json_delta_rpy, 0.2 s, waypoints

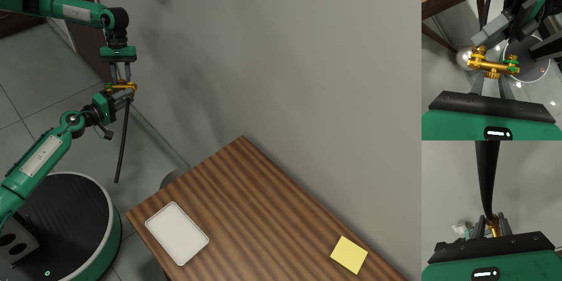R 475 -150 129, 99 10 -8, -9 10 -99, 30. L 492 -73 128, -28 -34 -90, -78 63 0, 33. Camera 183 -947 891, 39 48 -78, 77 -63 0

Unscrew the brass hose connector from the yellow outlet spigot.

{"right": {"position": {"x": -1.5, "y": -0.1, "z": -2.0}, "rotation": {"roll": -4.5, "pitch": -4.7, "yaw": -0.4}, "grip": 0.16}, "left": {"position": {"x": 0.1, "y": 1.6, "z": 0.0}, "rotation": {"roll": 0.0, "pitch": 0.1, "yaw": 0.0}, "grip": 0.16}}
